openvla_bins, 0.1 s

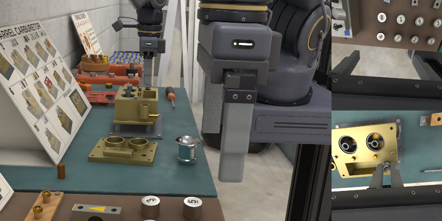R -50 -86 1033, -5 95 30, -2 -30 95, 14. L 55 32 377, -4 95 30, -3 -30 95, 110. Base. Camera 1128, 5 -95 -30

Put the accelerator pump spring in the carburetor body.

128 129 128 128 128 128 24 128 128 128 128 128 128 255 128 128 128
